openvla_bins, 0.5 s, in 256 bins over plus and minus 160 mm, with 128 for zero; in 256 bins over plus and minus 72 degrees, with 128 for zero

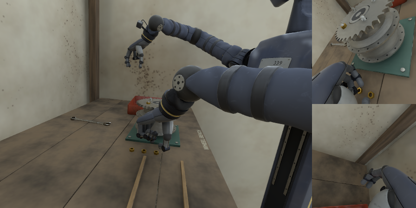R -113 -202 820, -8 97 23, -86 -19 48, 61, tips 15 9 124, 24 84 125, 6 85 125, -10 40 66, -21 39 59. L -2 123 452, -9 97 23, 63 23 -74, 12, tips 17 -28 107, 18 -66 108, 6 -44 74, -10 -40 66, -21 -39 60. Base. Camera 246, 8 -97 -23

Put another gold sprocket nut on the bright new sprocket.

128 128 128 128 128 128 160 128 128 128 128 128 128 128 128 128 128 128 128 128 128 128 127 147 133 128 130 129 32 128 128 128 128 128 128 128 128 128 128 128 128 128 128 128 128 128 128
